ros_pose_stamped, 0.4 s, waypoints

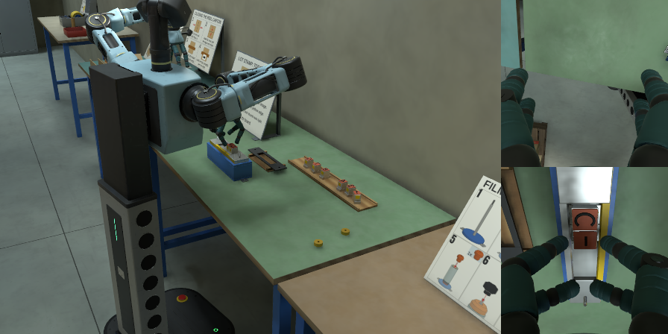R 315 9 113, 0 -1 -100, -98 20 0, 32, tips 19 -24 131, 19 24 131, -19 13 105, -19 -13 105. L 364 439 314, 0 0 -100, 0 -100 0, 112, tips 19 66 131, 19 -66 131, -19 -66 131, -19 66 131. Base. Camera -736 -1400 826, 57 70 -42, 77 -63 0
right_pose: {position: {x: 0.3149, y: 0.0088, z: 0.1126}, orientation: {x: 0.632, y: -0.775, z: 0.003, w: 0.001}}
right_gripper: {position: 0.0316}
right_thumb: {thumb_x: 0.0188, thumb_y: -0.0239, thumb_z: 0.1313}
right_index: {index_x: 0.0186, index_y: 0.0239, index_z: 0.1312}
right_middle: {middle_x: -0.0186, middle_y: 0.0126, middle_z: 0.1055}
right_ring: {ring_x: -0.0186, ring_y: -0.0126, ring_z: 0.1055}
left_pose: {position: {x: 0.3638, y: 0.4393, z: 0.3136}, orientation: {x: 1.000, y: 0.000, z: -0.001, w: 0.001}}
left_gripper: {position: 0.1117}
left_thumb: {thumb_x: 0.0186, thumb_y: 0.0661, thumb_z: 0.1311}
left_index: {index_x: 0.0186, index_y: -0.0661, index_z: 0.1310}
left_middle: {middle_x: -0.0186, middle_y: -0.0661, middle_z: 0.1310}
left_ring: {ring_x: -0.0186, ring_y: 0.0661, ring_z: 0.1310}
base: {forward: 0.0000, left: 0.0000, turn_left: 0.000}

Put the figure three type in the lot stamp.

right_pose: {position: {x: 0.3692, y: -0.1199, z: 0.1371}, orientation: {x: 0.615, y: -0.788, z: 0.002, w: -0.001}}
right_gripper: {position: 0.0314}
right_thumb: {thumb_x: 0.0188, thumb_y: -0.0244, thumb_z: 0.1312}
right_index: {index_x: 0.0186, index_y: 0.0238, index_z: 0.1313}
right_middle: {middle_x: -0.0186, middle_y: 0.0126, middle_z: 0.1052}
right_ring: {ring_x: -0.0186, ring_y: -0.0126, ring_z: 0.1052}
left_pose: {position: {x: 0.3638, y: 0.4387, z: 0.3138}, orientation: {x: 1.000, y: 0.000, z: -0.001, w: 0.001}}
base: {forward: 0.0000, left: 0.0001, turn_left: 0.000}
